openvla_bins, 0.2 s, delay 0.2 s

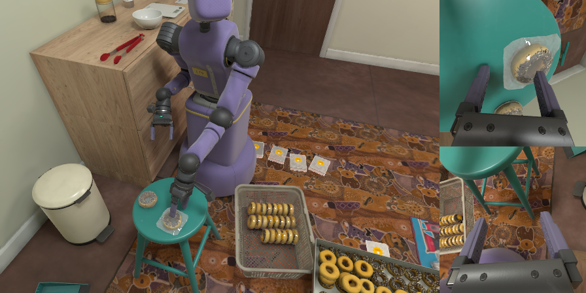R -236 -37 1126, 0 99 -13, -99 1 14, 68. L -139 212 935, -24 90 38, -45 24 -86, 57. Camera 1252, 2 -71 -70

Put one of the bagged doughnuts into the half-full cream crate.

128 128 128 128 128 128 255 126 131 127 128 128 128 150
